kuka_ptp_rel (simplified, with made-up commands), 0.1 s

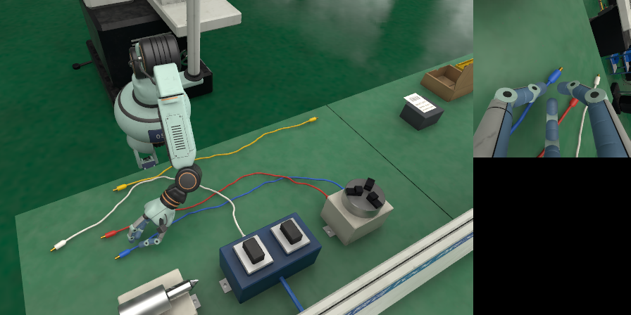R joints 7 43 92 108 -50 14, 544 -259 43, 10 -76 -64, -83 -42 36, 19, tips 0 -18 146, 15 9 147, -15 9 146. Torso joints 263. Base. Camera 1093 -252 951, -58 34 -74, 48 88 3

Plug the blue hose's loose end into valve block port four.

PTP_REL {A1 0.54, A2 0.54, A3 -0.54, A4 -0.29, A5 0.36, A6 -0.14}
GRIP(19.8)
